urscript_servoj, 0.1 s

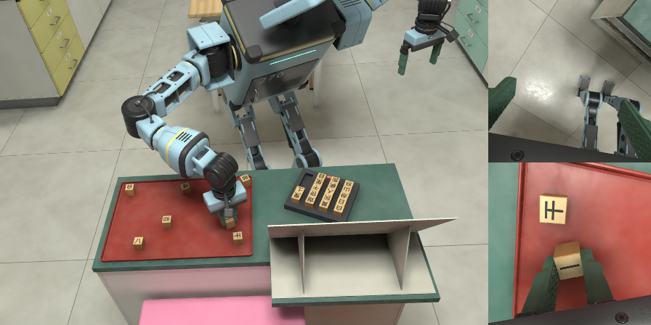R joints 123 63 -96 95 -91 84 32, 530 -399 56, -1 0 -100, 0 -100 0, 25. L joints 16 129 34 117 128 -83 42, 413 312 282, 0 0 -100, 0 -100 0, 110. Torso joints 309. Base. Camera 1286 -592 1056, -67 23 -71, 40 91 -8
servoj([2.1424, 1.1020, -1.6699, 1.6620, -1.5855, 1.4687, 0.5617]) # right
rq_move(197) # right
servoj([0.2875, 2.2543, 0.5881, 2.0404, 2.2390, -1.4475, 0.7334]) # left
rq_move(0) # left
set_torso([0.309])
set_base([0.000, 0.000, 0.0000])

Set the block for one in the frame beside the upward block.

servoj([2.1762, 1.1002, -1.6458, 1.6672, -1.5633, 1.5255, 0.5452]) # right
rq_move(255) # right
